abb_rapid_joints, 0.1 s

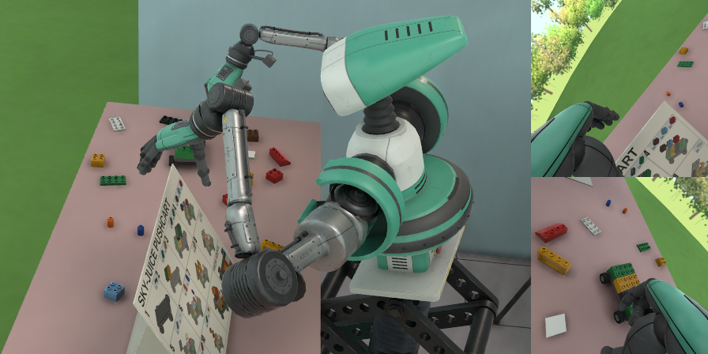R joints 101 67 -83 88 107 -73 -44, 565 -317 103, -8 -14 -99, 46 88 -16, 35, tips 15 12 125, 15 81 126, 6 43 74, -10 40 66, -21 39 60. L joints 119 81 -59 130 92 -98 48, 416 269 322, 0 0 -100, -100 0 0, 96, tips 15 12 123, 21 -106 124, 4 -106 125, -12 -107 122, -28 -104 102. Torso joints 140. Base. Camera -177 1485 1251, 27 -78 -57, -92 -38 8
T_ROB_R: MoveAbsJ [100.8,66.6,-82.7,87.6,107.0,-72.5,-44.0], vmax, fine, tool0;
T_ROB_R: g_MoveTo 35.2;
T_ROB_R: Set_thumb [15.1,12.2,124.9];
T_ROB_R: Set_index [15.4,81.5,125.8];
T_ROB_R: Set_middle [6.1,43.2,74.5];
T_ROB_R: Set_ring [-9.7,40.5,66.2];
T_ROB_R: Set_little [-21.1,39.4,59.8];
T_ROB_L: MoveAbsJ [119.1,81.3,-59.0,130.2,92.5,-98.2,48.1], vmax, fine, tool0;
T_ROB_L: g_MoveTo 96.0;
T_ROB_L: Set_thumb [15.1,12.0,123.1];
T_ROB_L: Set_index [21.1,-105.7,124.2];
T_ROB_L: Set_middle [4.0,-106.2,125.3];
T_ROB_L: Set_ring [-12.5,-106.9,121.5];
T_ROB_L: Set_little [-28.1,-104.4,102.2];
Set_torso [139.6];
Set_base [0.0,0.0,0.0];

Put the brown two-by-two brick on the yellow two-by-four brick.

T_ROB_R: MoveAbsJ [99.0,67.2,-81.1,84.9,111.7,-76.3,-57.2], vmax, fine, tool0;
T_ROB_R: g_MoveTo 35.4;
T_ROB_R: Set_thumb [15.0,12.4,124.8];
T_ROB_R: Set_index [15.4,81.0,125.8];
T_ROB_R: Set_middle [6.1,43.7,74.5];
T_ROB_R: Set_ring [-10.2,40.4,66.1];
T_ROB_R: Set_little [-20.9,39.4,60.0];
